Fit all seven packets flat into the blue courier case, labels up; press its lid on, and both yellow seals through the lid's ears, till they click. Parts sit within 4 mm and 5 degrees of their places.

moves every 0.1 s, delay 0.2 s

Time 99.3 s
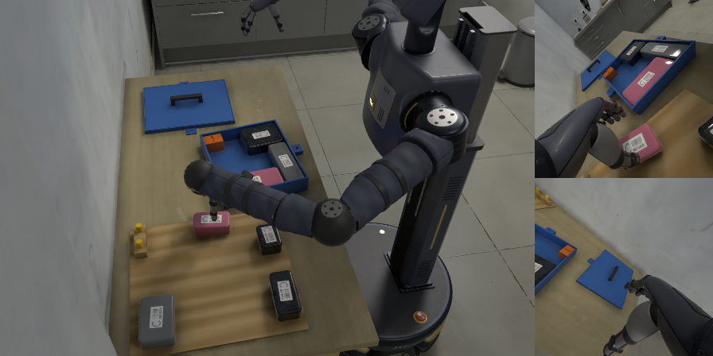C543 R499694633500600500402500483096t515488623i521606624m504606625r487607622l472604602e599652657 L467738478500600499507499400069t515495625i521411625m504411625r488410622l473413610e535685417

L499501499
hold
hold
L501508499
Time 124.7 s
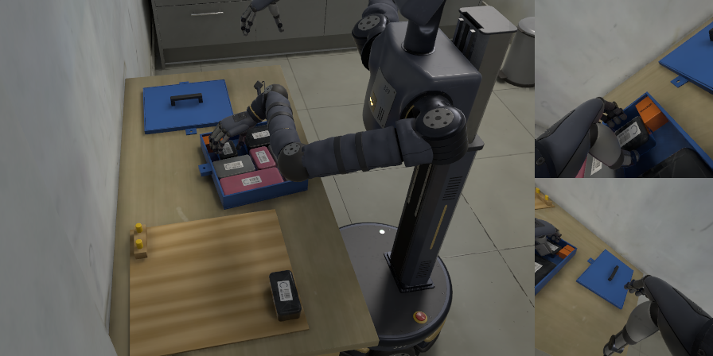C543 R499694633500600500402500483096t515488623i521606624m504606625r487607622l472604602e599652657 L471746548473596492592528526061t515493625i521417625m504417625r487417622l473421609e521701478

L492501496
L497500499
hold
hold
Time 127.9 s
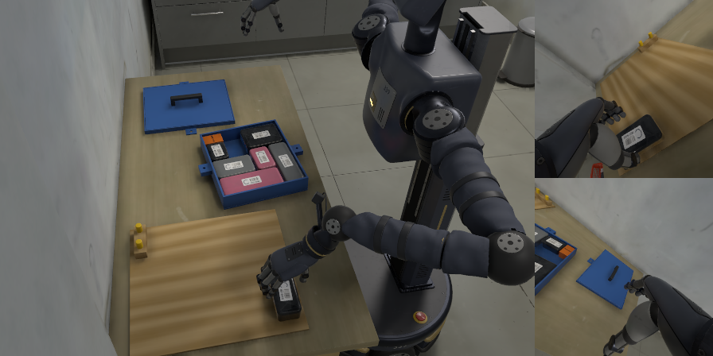C543 R499694633500600500402500483096t515488623i521606624m504606625r487607622l472604602e599652657 L513740420499600500599501517069t515495625i521412625m504411625r487411622l472409608e607674387

hold
L500508500
L500516500
L500518500
L500517500
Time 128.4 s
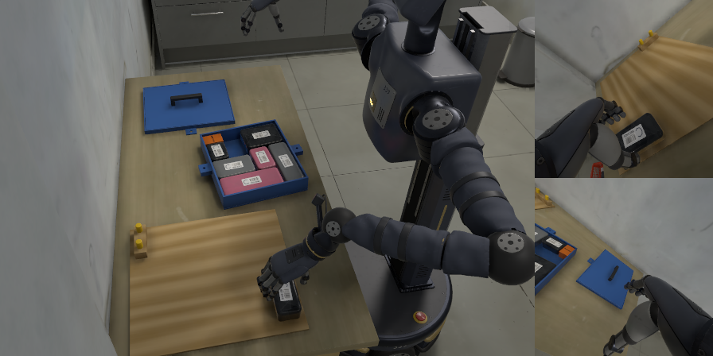C543 R499694633500600500402500483096t515488623i521606624m504606625r487607622l472604602e599652657 L513741420500600500599500517069t515495625i521412625m504411625r487411622l472409608e607674387

L500512500
L499506500
hold
hold
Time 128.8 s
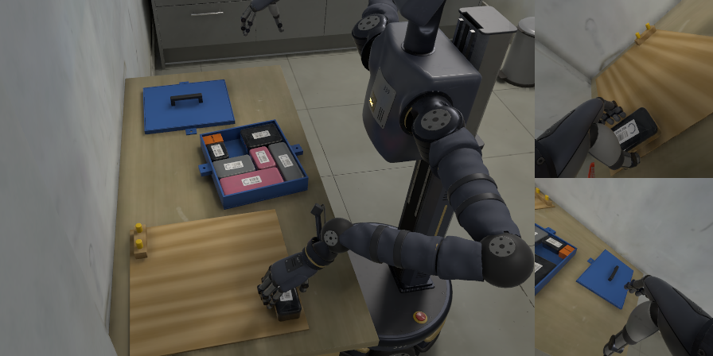C543 R499694633500600500402500483096t515488623i521606624m504606625r487607622l472604602e599652657 L513748420500600500599500517069t515495625i521412625m504411625r487411622l472409608e605675387

hold
Lt500492500i500509500m500508500r500509500l500510501
Lt500489500i500512500m500512500r500512500l500513501
Lt500489500i500512500m500512500r500512500l500512500
Lt500496500i501500500m500505500r500505500l500503499
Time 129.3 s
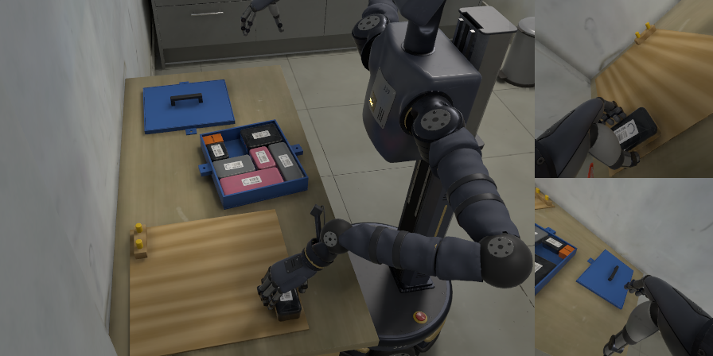C543 R499694633500600500402500483096t515488623i521606624m504606625r487607622l472604602e599652657 L513749420500600500599500517061t515491625i521416625m504415625r487415622l473415610e605676387

Li500501500m501500500r500501500l500501500
Lt500487498i500505499m501501499r500501500
Lt500479497i500511499m500504499r500502500
Lt500478496m500506498
L500494501t500477496i500514498m500508498l500503500
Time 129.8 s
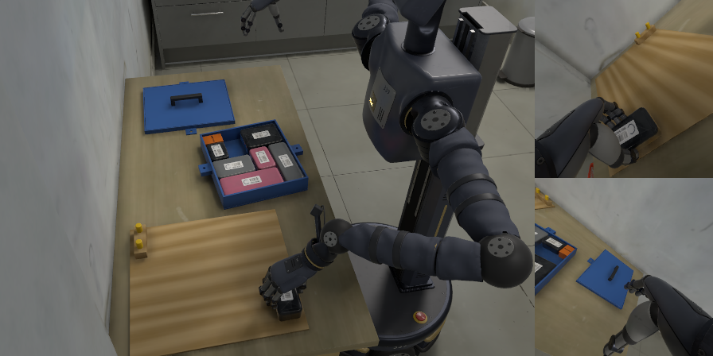C543 R499694633500600500402500483096t515488623i521606624m504606625r487607622l472604602e599652657 L513749420500600500599500517054t516488625i521420625m504420626r487421622l473422609e605676387

L501485501
L499473505r501504499
L496462513
L492464528
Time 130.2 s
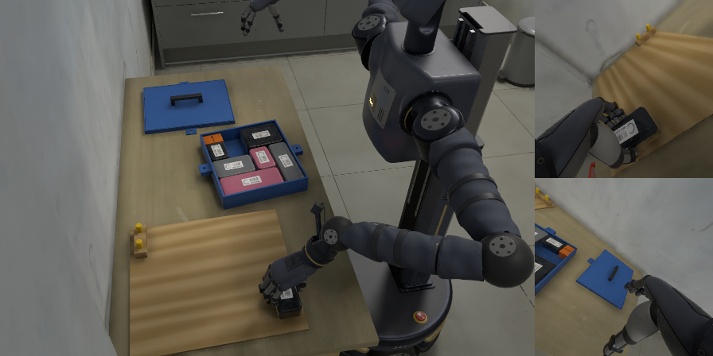C543 R499694633500600500402500483096t515488623i521606624m504606625r487607622l472604602e599652657 L513746420500600500598500517052t516487624i521420625m504420625r487421622l473425609e606675387

L488479546500499500500
L485492556500498500500e444513502
L484498558500498499500e435515508
R499500500 L485499558e432518516
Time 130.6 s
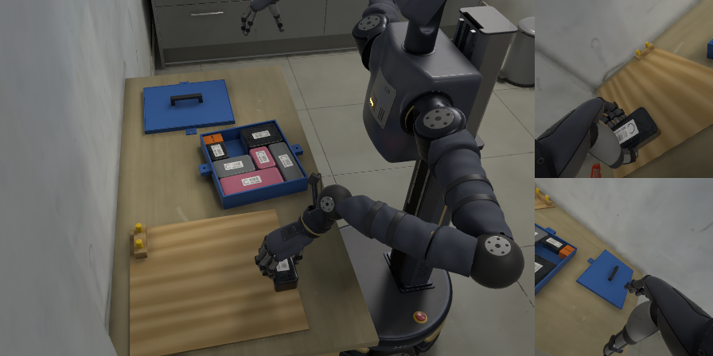C543 R499694633500600500402500483096t515488623i521606624m504606625r487607622l472604602e599652657 L510733432500600500598500518052t516487624i521421625m504421625r488421622l473425609e598677386

L486500559500498500500e431518523
L485500559e432516530
L485499559500499500500e434514539
R501500500 L485500559500498500500e439512543
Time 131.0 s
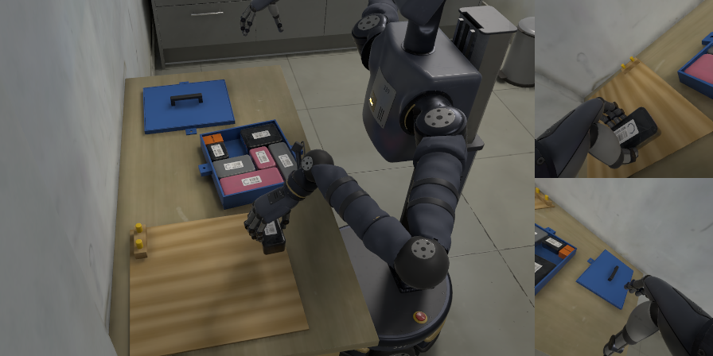C543 R498694633500600500402500483096t515488623i521606624m504606625r487607622l472604602e599652657 L503732458500600500598500521052t516487624i521421625m504421625r488421621l473425609e568684393

L485500559e444509550
L485499559500499500500e451508552
L485499559500499500500e457507556
L486500559500498500500e463504558
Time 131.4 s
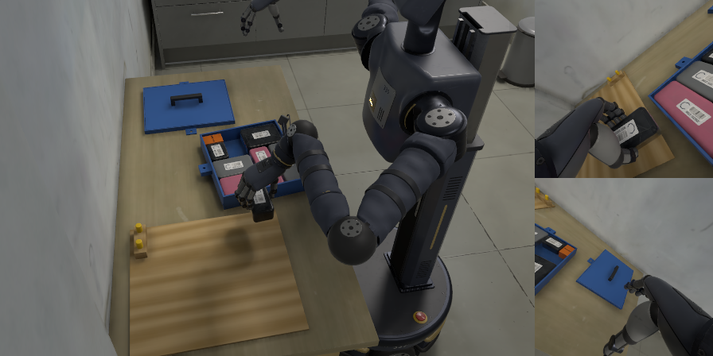C543 R499694633500600500402500483096t515488623i521606624m504606625r487607622l472604602e599652657 L496732484500600500597500523052t516487624i521421625m504421625r488421621l473425609e541689411

L486500559e470503558
L485499559501499501500e476502559
L486500559501498501500e481500559
L486500558e486498560
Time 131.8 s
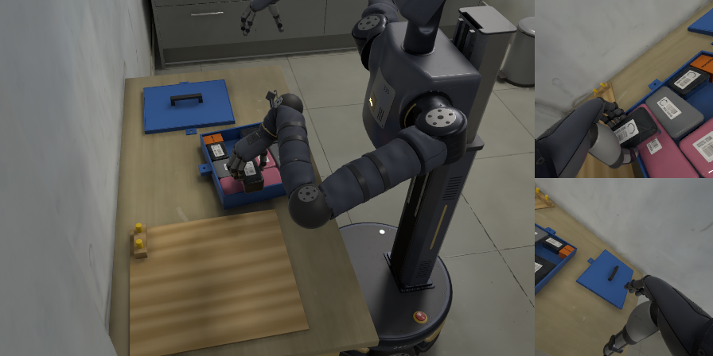C543 R499694633500600500402500483096t515488623i521606624m504606625r487607622l472604602e599652657 L489732510501600499597500526052t516487624i521421625m504421625r488421621l473425609e524691437

L485500558500498500500e489487559
L485501556e493484557
L487502552501499501500e499491553
L490504540501499501500e503498542
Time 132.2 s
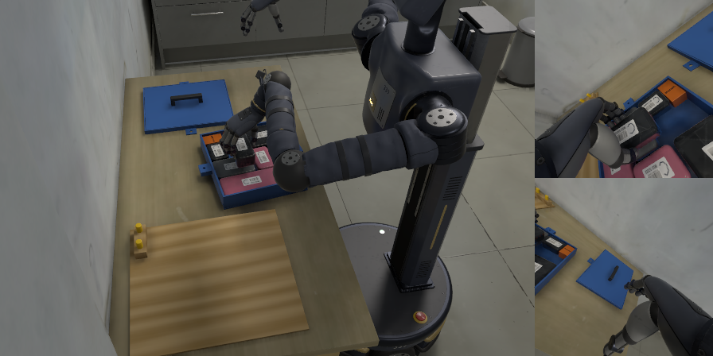C543 R499694633500600500402500483096t515488623i521606624m504606625r487607622l472604602e599652657 L483732533501600500596499528052t516487624i521421625m504421625r488421621l473425609e517689463

L493505525e503499528
L496505513e502500514
L498502504e501502505
hold
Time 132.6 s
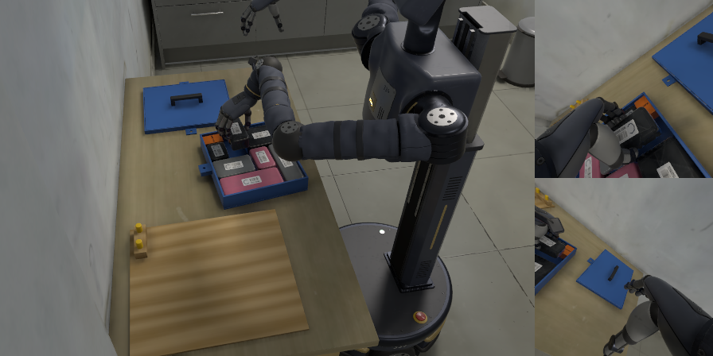C543 R499694633500600500402500483096t515488623i521606624m504606625r487607622l472604602e599652657 L478734554501600499595500530052t516487624i521421625m504421625r488421621l473425609e517687482

hold
hold
L499504499
L499509499500501500500
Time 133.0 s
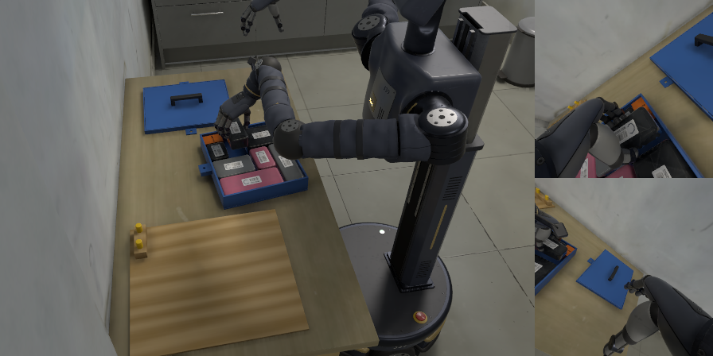C543 R499694633500600500402500483096t515488623i521606624m504606625r487607622l472604602e599652657 L477735555500600500595500530052t516487624i521421625m504421625r488421621l473425609e518687483

L500512499
L500514499
L500515500
L500514500
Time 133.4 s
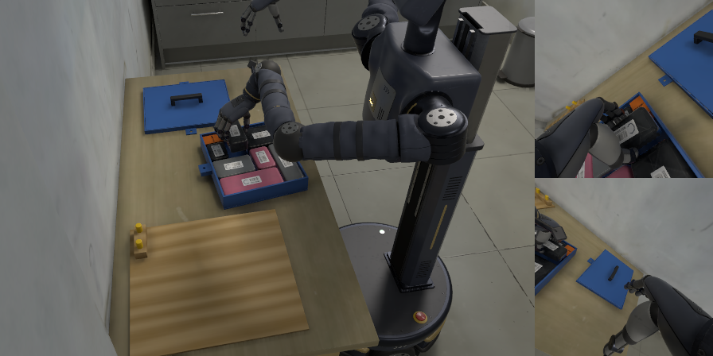C543 R499694633500600500402500483096t515488623i521606624m504606625r487607622l472604602e599652657 L477738555500600500596500529052t516487624i521421625m504421625r488421621l473425609e518689483

L501510500
L501506499
hold
hold
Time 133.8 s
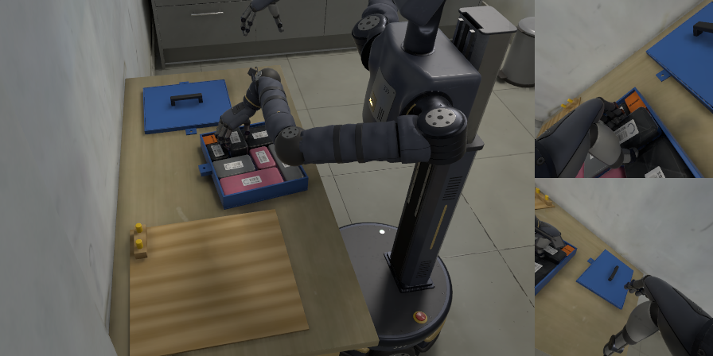C543 R499694633500600500402500483096t515488623i521606624m504606625r487607622l472604602e599652657 L477744555500600500596500529052t516487624i521421625m504421625r488421621l473425609e519692483

hold
Lt500489499i500507500m500504500r500501500
Lt500499500i500500501m500501500r500501500
Lt500501500i500498500m500498500r500498500l500498500
L500500500t500502500i500497500m500497500r500497500l500497500
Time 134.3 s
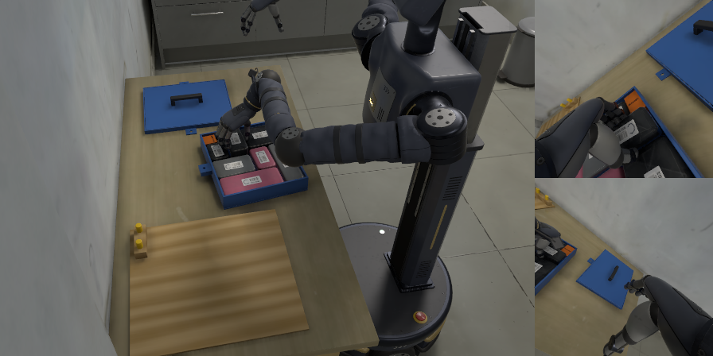C543 R499694633500600500402500483096t515488623i521606624m504606625r487607622l472604602e599652657 L477745555500600500596500529052t516488624i521420626m504420625r488421622l473425609e519693483

Lt500503500i500496500m500496500r500496500l500495500
Lt500503500i500497500m500496500r500496500l500496500
hold
Lm500499500r500498500l500498500
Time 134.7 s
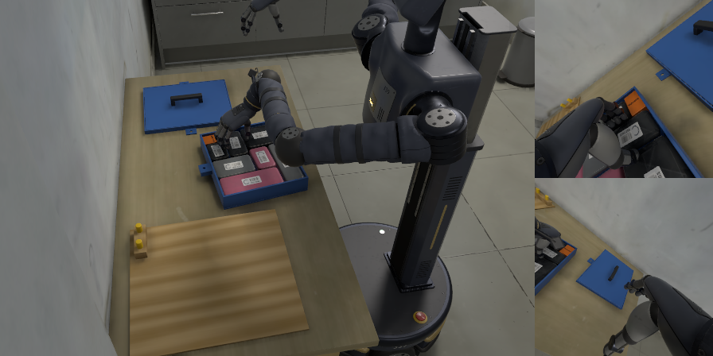C543 R499694633500600500402500483096t515488623i521606624m504606625r487607622l472604602e599652657 L477745555500600500596500529058t516490624i521417626m504418625r488418622l473422610e519693483

Ll500497500
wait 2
R492504498500505500500t500508501i500492501m500492500r500492500l500494503 L500490500t499491500i500507500m500508500r500508500l500508500
R482510496500511500500t500512501i500488501m500488500r500488500l500491505 L498481497t499488500i500511500m500512500r500512500l500511500
R469519494500519500500t500512501i500487501m500488500r500488500 L487480482t499488500i500511500m500512500r500512500e494486485
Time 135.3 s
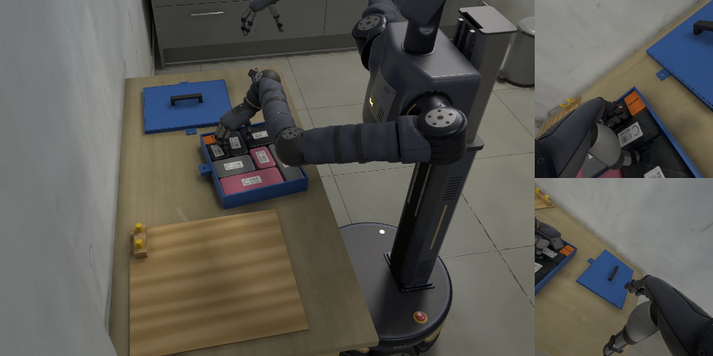C543 R498694633500600500401500484096t515488623i521605624m504606625r487606622l472604602e599652657 L477744555500600500596500529062t516492624i521416626m504415625r488415622l472417610e519693483

R458526491500525500500t500512500i500489500m500488500r500488500l501494503 L477484466t500490500m500505500r500505500l500503500
R451529488500529500500t500512500i500489500m500488500r500488500l501491503 L469490455t500497500i500506500m500505500r500504500l500501500
R450530488501531501500t500512500i500489500m500488500r500488500l501490502 L466497452t500497500
R450530490501532501500t500512500i500489500m500488500r500488500l500489501 L466499451500499500500t500498499i500503499m500502499
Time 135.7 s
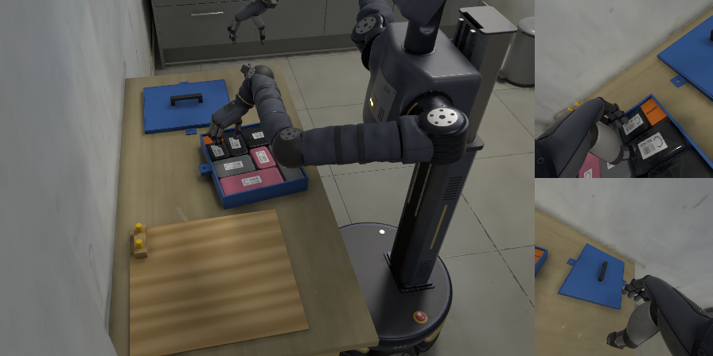C543 R484703630501600500401501515071t515504624i521589626m504590625r488590622l472594607e585652660 L470736545500600500596500529036t515478625i521427626m504428625r488427622l472428610e517688476

R449531491500532501500t500511500i500489500m500488500r500489500l500488500e422572484 L467500451t501490498i500506499m500503499e502496466
R449531490500532500500t500503500i500498500m500499500r500495500l500493500e426565470 L466500451t500499500i500499500m500501500e502493469
R449530488501532500500t501517497i500491498m500496499r500496500l500494500e431552460 L466500450i500499500m500500501
R450531486502531500500t500503500i500497500m500497500 L466500448500499500500
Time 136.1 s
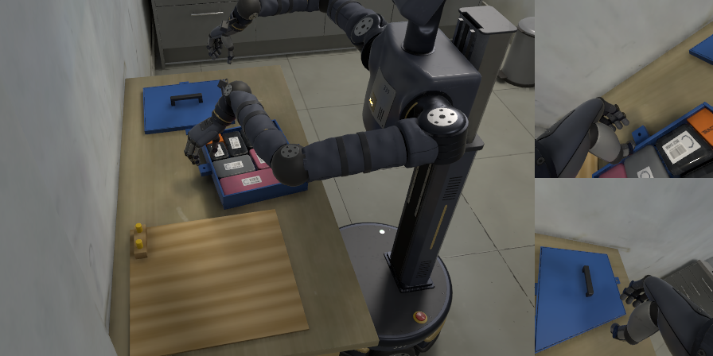C543 R461717626500600499419501559042t515518624i521575626m504575625r488576622l473579609e552678658 L455736523500600500595500530025t515473623i521433625m504431625r488430622l472428610e517687460

R451531487502530500500t500503500i500496500m500497500 L466499449i500499500
R455530489501528500500t501514496i500491498m500493499 L467500451
R462528492501524500500t500497500i500501500m500499500 L467500451500499501500
R475522494501516501500 L467500451
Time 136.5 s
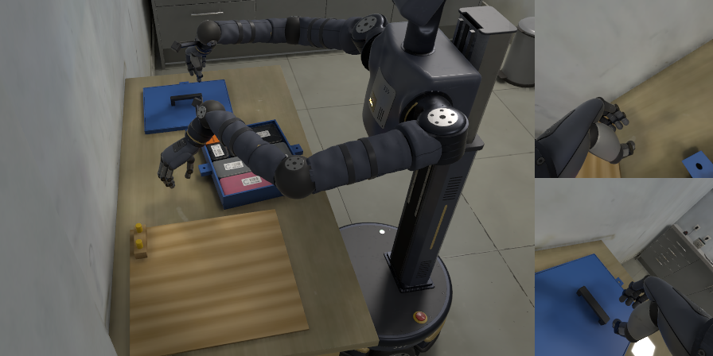C543 R440731620501600499454501589033t515524624i521571625m504573625r488573622l473575609e524696638 L440736501501600500595499531030t515476624i521431625m504431626r488430622l472428610e518685449

R487515497501509501500 L467500452
R495507500 L470502456
L474503462
L481505473
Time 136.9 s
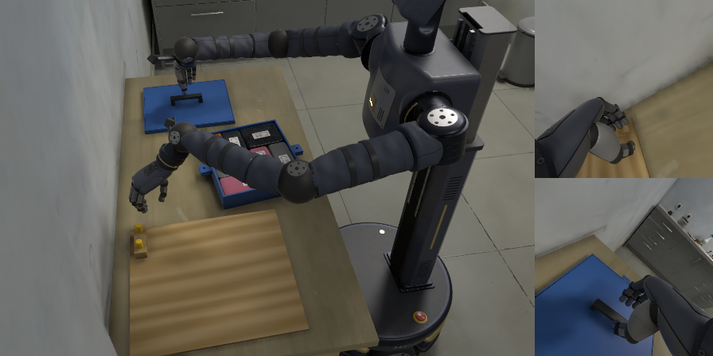C543 R430739618500600500474500597035t515522624i521572625m504572625r488573622l473575609e512700622 L426736479500600500595500531030t515476624i521431625m504431626r488430622l472428610e519685446

L488506484500499501500
L495504493
R500500500500501500500
L500500501500500500500
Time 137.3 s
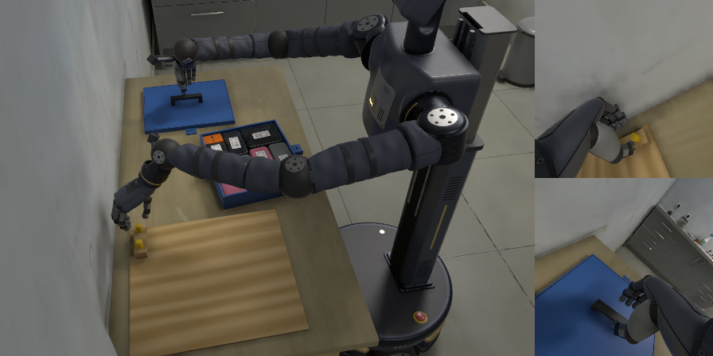C543 R430739618500600500474500597035t515521624i521572625m504572625r488573622l473575609e512700622 L418739468500600500595500532030t515476624i521431625m504431626r488430622l472428610e518685450

R500499500
hold
hold
hold
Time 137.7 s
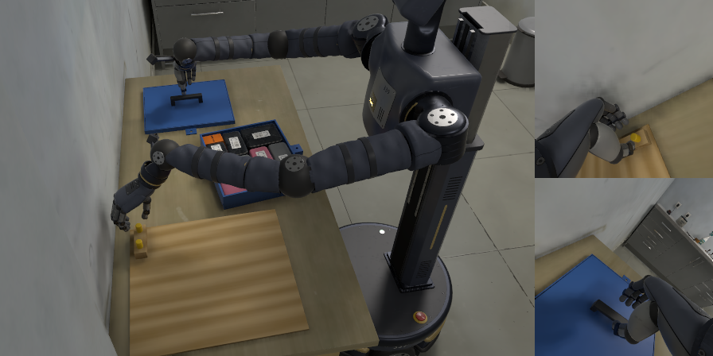C543 R430739618500600500475500597035t515521624i521572625m504572625r488573622l473575609e512700621 L418739468500600500595500532030t515476624i521431625m504431626r488430622l472428610e518685450

R504503499
R506506498
R505508499
R502510500
R500514500
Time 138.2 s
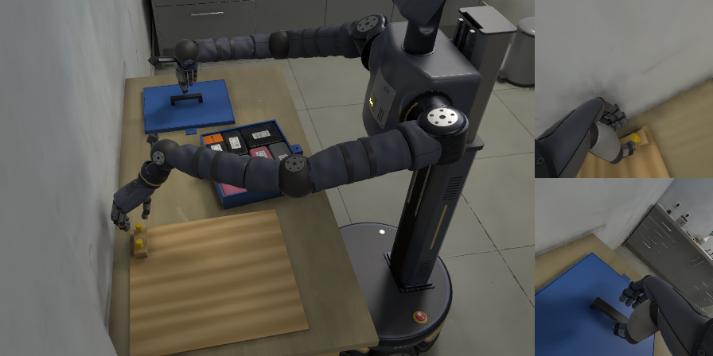C543 R431741618500600500475500597035t515521624i521572625m504572625r488573622l473575609e513701622 L418739468500600500595500532030t515476624i521431625m504431626r488430622l472428610e518685450

R500515499
R500511500
R500506500
hold
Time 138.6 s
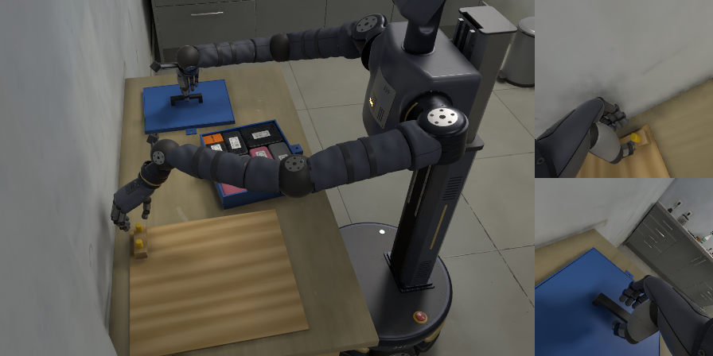C543 R432746618500600500475500597035t515521624i521572625m504572625r488573622l473575609e514704622 L418739468500600500595500532030t515476624i521431625m504431626r488430622l472428610e518685450

hold
hold
Rt500507500i500492500m500492500r500491500l500492500
Rt500511500i500488500m500488500r500488500l500488500
Rt500511500i500488500m500488500r500487500l500488500
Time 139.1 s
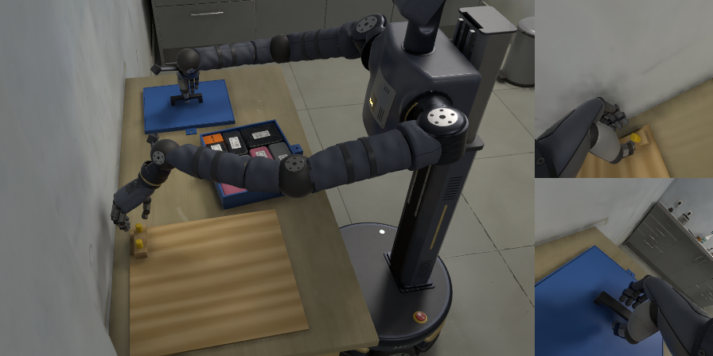C543 R431748618500600500475500597035t515521624i521572625m504572625r488573622l473575609e514704621 L418739468500600500595500532030t515476624i521431625m504431626r488430622l472428610e518685450

Rt500510501i500494500m500495500r500494500l500495500
Rt500500499i500498499m500500499r500495500l500495500
Rt502516494i499491496m500496497r500497499
R500500499t504530485i499483492m500491495r501494498 L501500499
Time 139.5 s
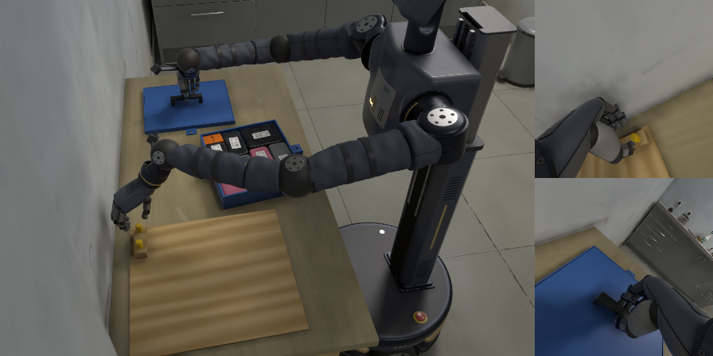C543 R431748618500600500475500597015t515531625i521562626m504561626r487560622l472563609e514704621 L418739468500600500595500532030t515476624i521431625m504431626r488430622l472428610e518685450

Rt505537481i499480491m501490496r501493497
R500494499m501491496
R500484501t504536481i499478491m501489496l500498500
R501469501500499500500i499477491e497486506
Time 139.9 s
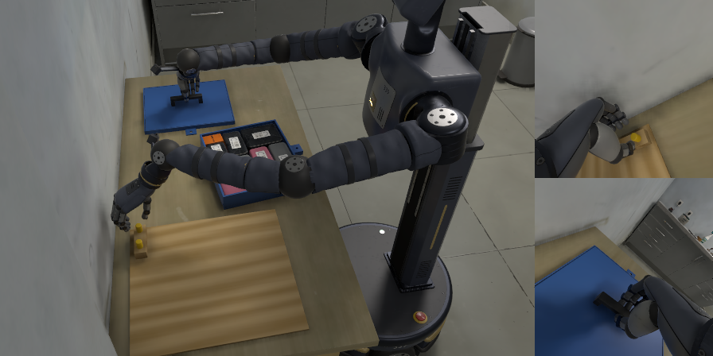C543 R431748618500600500475500597012t516533623i521561625m504560624r488559622l472559609e514704621 L418739468500600500595500532030t515476624i521431625m504431626r488430622l472428610e518686450

R502453498500498500500t502534482i500475490r500496498e496480507
R505455493500495500500i502474488m500489495r500497499e499483508
R510473486500488500500 L500499500
R513488481500483500500t498533483i498473488r500499500
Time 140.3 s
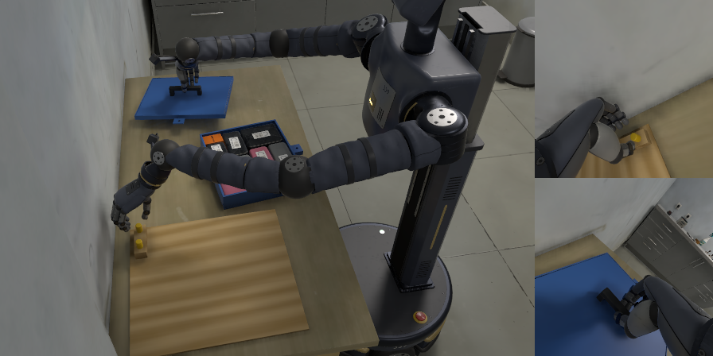C543 R432736618500600500473500596010t519536622i517563626m504559625r488555620l472558609e513699623 L418739468500600500595500532030t515476624i521431625m504431626r488430622l472428610e518686450

R514494480500483500500t498534483i495477490m501490495r501496498
R515497480500483499500i495480492m501491496
R515498479500482499500t500534484
R515498479499482500500t500532484i501477491r500497499
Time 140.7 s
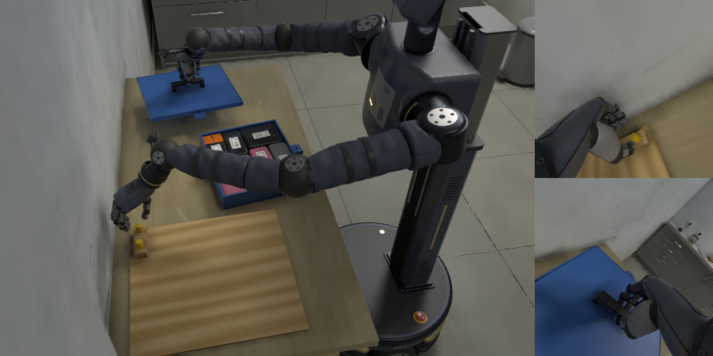C543 R437728610500600500453500588011t517533623i522560625m504559625r487558622l472557609e516698629 L418739468500600500595500532030t515476624i521431625m504431626r488430622l472428610e518685450

R514498480499483500500
R514498481500483500500t499530486i500478491
R514498480500483500500t498529486
R515499480500483499500
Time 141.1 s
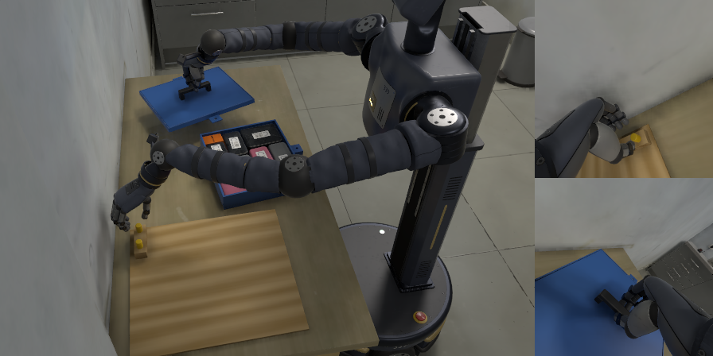C543 R443728601500600500431500573011t517535623i518562626m504559625r487557621l472557609e521699634 L418739468500600500595500532030t515476624i521431625m504431626r488430622l472428610e518685450

R514499479499482499500t498528487
R514499480499482500500
R514499480500483500500t497529487e507497508
R515498480500483500500e505496506
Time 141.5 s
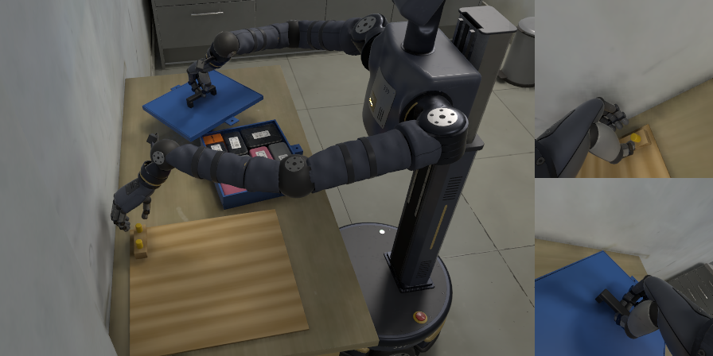C543 R449728592501600500414501552011t517534623i517562626m504559625r487557621l472557609e525699637 L418739468500600500595500532030t515476624i521431625m504431626r488430622l472428610e518685450

R515498480500483500500e505497505
R515499479500483499500e504498504
R515499479500483499500
R515499478500483500500
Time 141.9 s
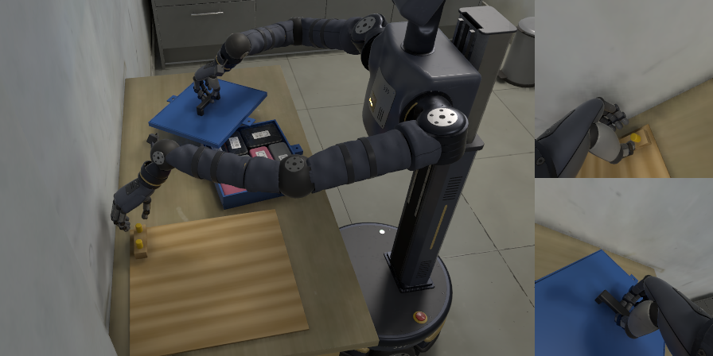C543 R456728584500600501404500527011t516534623i517561625m504559625r487557621l472557609e527698640 L418739468500600500595500532030t515476624i521431625m504431626r488430622l472428610e518685450

R516498477500482500500
R517498476500482500500
R517499475500483500500t497529486r501498499
R519499473500483499500
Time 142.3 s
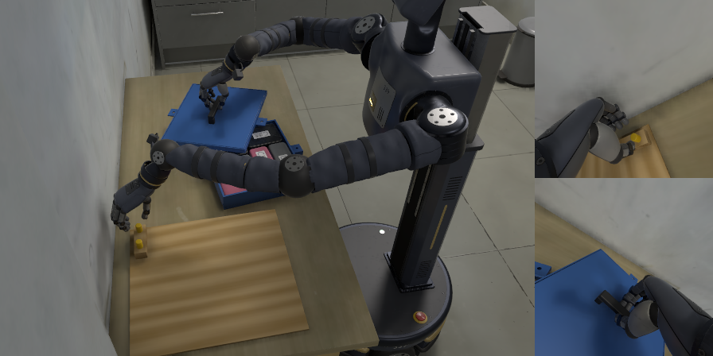C543 R463728574501600501400501501012t515534623i517561625m504559625r487557621l472557609e528698641 L418739468500600500595500532030t515476624i521431625m504431626r488430622l472428610e518685450

R521499470500483499500
R525498465499483500500
R529498458499485500500t499531486i503479491
R531499455500490500500
